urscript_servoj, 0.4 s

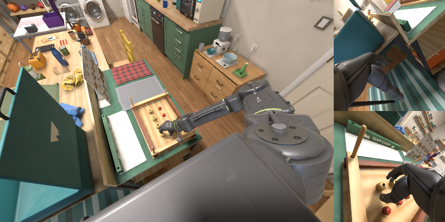R joints 52 57 -108 109 2 -26 64, 381 -170 925, 3 2 -100, 75 66 3, 42, tips 13 12 104, 20 66 105, 5 67 106, -8 34 55, -18 33 50. L joints -64 54 -13 117 -49 -29 97, 141 320 892, 0 0 -100, -100 0 0, 81, tips 13 10 103, 18 -89 104, 3 -90 105, -11 -90 102, -24 -88 86. Torso joints 941. Base. Camera 114 -33 1606, 50 -26 -83, -47 -88 0
servoj([0.9150, 0.9927, -1.8890, 1.9085, 0.0421, -0.4567, 1.1225]) # right
rq_move(121) # right
set_thumb([0.013, 0.012, 0.104]) # right
set_index([0.020, 0.066, 0.105]) # right
set_middle([0.005, 0.067, 0.106]) # right
set_ring([-0.008, 0.034, 0.055]) # right
set_little([-0.018, 0.033, 0.050]) # right
servoj([-1.1223, 0.9443, -0.2227, 2.0474, -0.8554, -0.5137, 1.6937]) # left
rq_move(0) # left
set_thumb([0.013, 0.010, 0.103]) # left
set_index([0.018, -0.089, 0.104]) # left
set_middle([0.003, -0.090, 0.105]) # left
set_ring([-0.011, -0.090, 0.102]) # left
set_little([-0.024, -0.088, 0.086]) # left
set_torso([0.941])
set_base([0.000, 0.000, 0.0000])

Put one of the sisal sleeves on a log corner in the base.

servoj([1.1644, 0.8789, -2.1419, 1.7633, 0.2619, -0.1937, 0.8956]) # right
rq_move(119) # right
set_thumb([0.013, 0.011, 0.104]) # right
set_middle([0.005, 0.066, 0.106]) # right
set_ring([-0.008, 0.034, 0.054]) # right
set_base([0.000, 0.000, -0.0001])
